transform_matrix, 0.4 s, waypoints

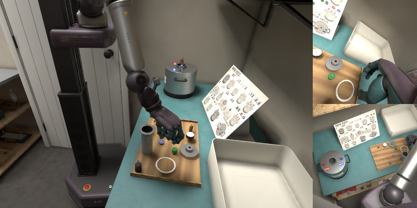R 386 -484 945, 0 0 -100, 90 -44 0, 34, tips 15 22 124, 24 71 125, 6 72 125, -10 40 66, -21 39 60. Base. Camera 285 -992 1394, 9 85 -51, 100 -8 4
matrix: 0.440 0.898 -0.003 0.386 0.898 -0.440 0.003 -0.484 0.002 -0.004 -1.000 0.945; gripper: 0.034; thumb: 0.015 0.022 0.124; index: 0.024 0.071 0.125; middle: 0.006 0.072 0.125; ring: -0.010 0.040 0.066; little: -0.021 0.039 0.060
base: 0.000 0.000 0.000

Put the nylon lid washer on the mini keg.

matrix: 0.331 0.944 -0.003 0.387 0.944 -0.331 -0.001 -0.483 -0.003 -0.003 -1.000 0.825; gripper: 0.092; thumb: 0.015 -0.008 0.124; index: 0.024 0.101 0.125; middle: 0.006 0.101 0.125; ring: -0.010 0.040 0.065
